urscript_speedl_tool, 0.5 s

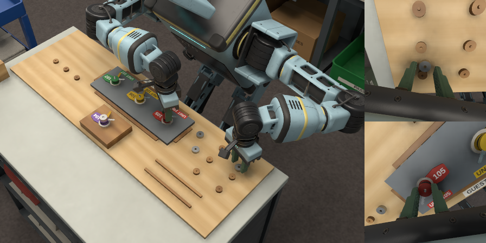R -51 1038 914, 0 100 0, -32 0 95, 25. L 170 1060 736, 0 100 1, -52 -1 85, 34. Base. Camera 1097, 0 76 65, 100 0 0

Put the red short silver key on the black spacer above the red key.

speedl(in_tool([-0.001, 0.000, 0.012, 0.00, 0.00, 0.00]), a=5) # right
rq_move(215) # right
speedl(in_tool([0.002, 0.001, 0.021, 0.00, 0.00, 0.00]), a=5) # left
rq_move(175) # left
set_base([0.000, 0.000, 0.000])
